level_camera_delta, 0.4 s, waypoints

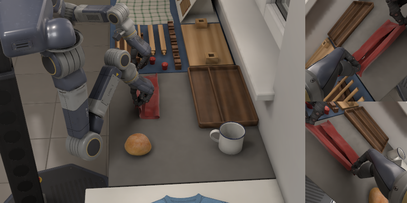R -54 1094 1344, -17 98 -1, 93 17 32, 0, tips 16 38 125, 22 48 125, 8 48 126, -10 43 56, -22 42 51. L -63 1091 1559, -17 99 -1, -96 -16 21, 0, tips 15 -40 125, 22 -46 124, 7 -46 125, -10 -43 56, -22 -42 51. Base. Camera 1155, 0 63 78, 100 0 0

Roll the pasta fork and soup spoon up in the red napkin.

R535500500499500516500t502524490i498490496m496489494r500500500l500500500 L538499503499499516500t503476490i498510496m497509494r500500500l501501501 B500500500
